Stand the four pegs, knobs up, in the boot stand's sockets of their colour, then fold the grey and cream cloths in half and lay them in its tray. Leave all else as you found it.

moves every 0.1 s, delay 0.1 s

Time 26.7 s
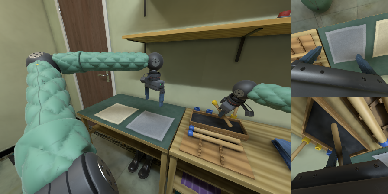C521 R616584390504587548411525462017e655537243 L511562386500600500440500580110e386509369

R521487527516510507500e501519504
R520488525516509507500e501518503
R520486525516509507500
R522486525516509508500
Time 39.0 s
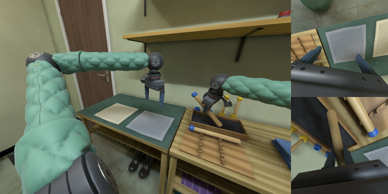C521 R596581399506592539415525454025e641530260 L511562386500600500440500580110e386509369

R504485530516510507500
R504485530516510508500e495512510
R504483529516510508500
R505483528516509507500
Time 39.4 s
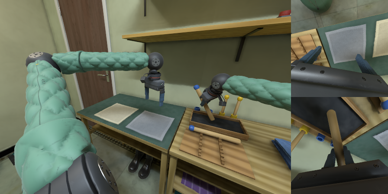C521 R598576412503582557407524471025e641534262 L511562386500600500440500580110e386509369

R504484529516509507500
R504485529516509507500
R504484529516510508500
R505483528516510508500
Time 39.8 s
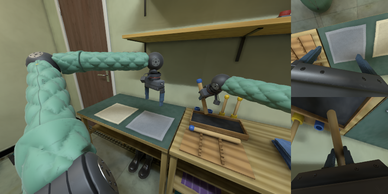C521 R600570425504568573402518488025e640538265 L511561386500600500440500580110e386509369

R506486527515509507500e488516517
R507491527514509506500e486516518
R507498525513508506500e486521519
R508504522511507505500e487526517
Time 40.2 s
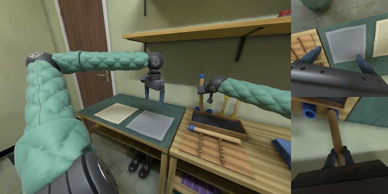C521 R602565437508552585400508504025e636542269 L511561386500600500440500580110e386509369

R508509518509505504500e488527516
R507509513507504503500e489522514
R505505507
hold
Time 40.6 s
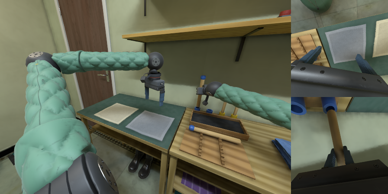C521 R606569445512542590401500513025e633551273 L511561386500600500440500580110e386508369

hold
hold
hold
hold
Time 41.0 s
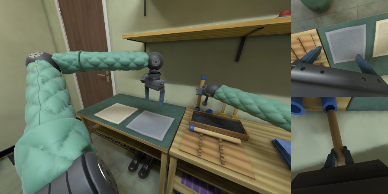C521 R606569446512541590401500514025e633552274 L511561386500600500440500580110e386509369

R500500498
R500502498
R500503498
R499504498
R499504498
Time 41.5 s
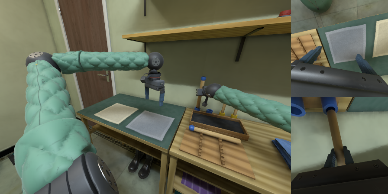C521 R606571446512541590401500513025e633553273 L511561386500600500440500580110e386509369

R499503498
R500503499
R500503499
R500504498
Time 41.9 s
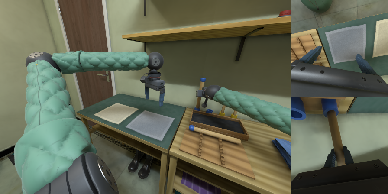C521 R606573446512541590401500514025e633554274 L511561386500600500440500580110e386509369

R499503498
R499504498
R499504498
R500504498
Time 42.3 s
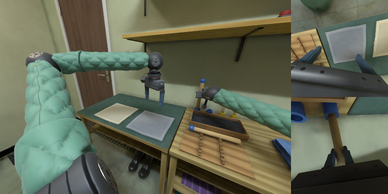C521 R606575446512541590401500513025e633556274 L511561386500600500440500580110e386509369

R500503499
R500503499
R499503498
R500503498
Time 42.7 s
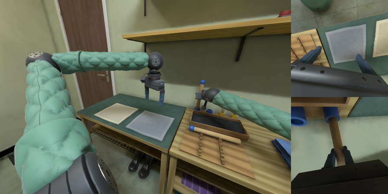C521 R606578446512541590401500513025e633558274 L511561386500600500440500580110e386509369

R500503498
R500504498
R499504498
R499504499e494504505
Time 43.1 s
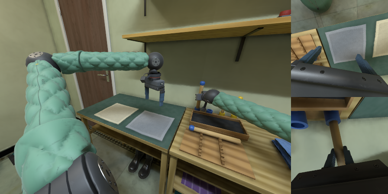C521 R606580446512541591401500513025e634560273 L511561386500600500440500580110e386509369

Re494503505
R500498499500500500500
hold
hold
